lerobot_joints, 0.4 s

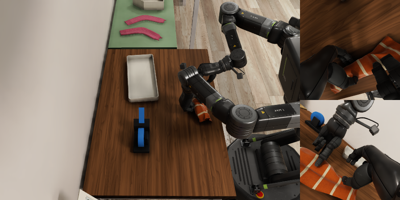R joints 103 38 -103 135 19 -81 97, 490 -59 90, 46 10 -88, 86 18 47, 40, tips 15 19 124, 24 74 125, 6 74 125, -10 40 66, -22 39 59. L joints 101 17 -94 75 99 -90 71, 499 24 36, -68 -15 -72, -70 -15 69, 35, tips 15 -20 125, 23 -70 125, 6 -70 125, -10 -42 57, -21 -41 52. Torso joints 182. Base. Camera 664 954 1078, 4 -68 -74, -100 -5 -1
{"right_j1.pos": 103.1, "right_j2.pos": 38.3, "right_j3.pos": -102.7, "right_j4.pos": 135.0, "right_j5.pos": 18.5, "right_j6.pos": -81.2, "right_j7.pos": 96.6, "right_grip.pos": 41, "right_thumb_x.pos": 14.9, "right_thumb_y.pos": 19.5, "right_thumb_z.pos": 124.4, "right_index_x.pos": 23.6, "right_index_y.pos": 74.0, "right_index_z.pos": 125.5, "right_middle_x.pos": 6.4, "right_middle_y.pos": 74.3, "right_middle_z.pos": 125.2, "right_ring_x.pos": -9.7, "right_ring_y.pos": 40.3, "right_ring_z.pos": 66.0, "right_little_x.pos": -21.6, "right_little_y.pos": 39.4, "right_little_z.pos": 59.4, "left_j1.pos": 101.4, "left_j2.pos": 16.8, "left_j3.pos": -93.6, "left_j4.pos": 75.3, "left_j5.pos": 99.1, "left_j6.pos": -89.6, "left_j7.pos": 70.6, "left_grip.pos": 36, "left_thumb_x.pos": 15.0, "left_thumb_y.pos": -19.8, "left_thumb_z.pos": 124.7, "left_index_x.pos": 23.3, "left_index_y.pos": -69.8, "left_index_z.pos": 125.0, "left_middle_x.pos": 6.5, "left_middle_y.pos": -69.6, "left_middle_z.pos": 124.7, "left_ring_x.pos": -10.0, "left_ring_y.pos": -41.9, "left_ring_z.pos": 57.4, "left_little_x.pos": -21.5, "left_little_y.pos": -41.1, "left_little_z.pos": 52.3, "t1.pos": 181.9, "forward.pos": 0.0, "left.pos": 0.0, "turn_left.pos": 0.0}

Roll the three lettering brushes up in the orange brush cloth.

{"right_j1.pos": 103.0, "right_j2.pos": 37.9, "right_j3.pos": -102.7, "right_j4.pos": 134.9, "right_j5.pos": 18.6, "right_j6.pos": -81.8, "right_j7.pos": 96.6, "right_grip.pos": 41, "right_thumb_x.pos": 15.0, "right_thumb_y.pos": 19.2, "right_thumb_z.pos": 124.4, "right_index_x.pos": 23.5, "right_index_y.pos": 74.0, "right_index_z.pos": 125.4, "right_middle_x.pos": 6.3, "right_middle_y.pos": 73.9, "right_middle_z.pos": 125.1, "right_ring_x.pos": -9.8, "right_ring_y.pos": 39.6, "right_ring_z.pos": 66.1, "right_little_x.pos": -21.5, "right_little_y.pos": 39.4, "right_little_z.pos": 59.4, "left_j1.pos": 97.7, "left_j2.pos": 11.0, "left_j3.pos": -91.1, "left_j4.pos": 56.8, "left_j5.pos": 107.8, "left_j6.pos": -99.1, "left_j7.pos": 59.3, "left_grip.pos": 21, "left_thumb_x.pos": 15.3, "left_thumb_y.pos": -27.2, "left_thumb_z.pos": 122.9, "left_index_x.pos": 22.9, "left_index_y.pos": -65.3, "left_index_z.pos": 124.1, "left_middle_x.pos": 6.3, "left_middle_y.pos": -66.4, "left_middle_z.pos": 123.8, "left_ring_x.pos": -10.6, "left_ring_y.pos": -41.5, "left_ring_z.pos": 57.9, "left_little_x.pos": -21.1, "left_little_y.pos": -41.1, "left_little_z.pos": 52.2, "t1.pos": 182.0, "forward.pos": 0.2, "left.pos": 0.2, "turn_left.pos": 0.0}
